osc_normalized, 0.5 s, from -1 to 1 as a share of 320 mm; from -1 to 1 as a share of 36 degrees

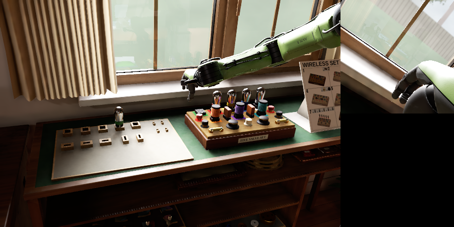R 332 -600 168, -5 -44 -90, -8 -90 44, 47, tips 15 16 124, 23 77 126, 6 78 126, -10 41 66. Base. Camera 738 374 569, -30 -86 -43, -95 31 3

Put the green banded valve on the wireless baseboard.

[0.000, 0.000, 0.000, 0.000, 0.000, 0.000, 0.03, 0.000, 0.000, 0.000, 0.000, 0.000, 0.000, 0.000, 0.000, 0.000, 0.000, 0.000, 0.000, 0.459, 0.000, 0.000]
